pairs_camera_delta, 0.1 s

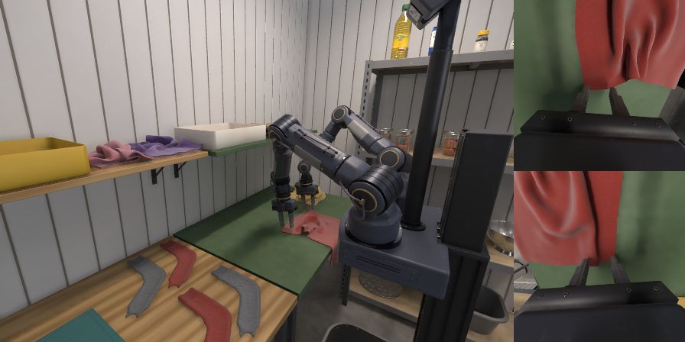R 284 195 1338, 14 98 17, -81 1 59, 40. L 140 249 1140, 14 98 17, 80 -2 -59, 38. Base. Camera 585, 1 -96 -27

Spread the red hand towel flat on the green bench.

R: position x=+0 y=+13 z=+4 rotation rx=-2.0 ry=+0.7 rz=-2.5 grip=+1 | L: position x=+0 y=+13 z=+5 rotation rx=-2.0 ry=+0.7 rz=-2.5 grip=+3
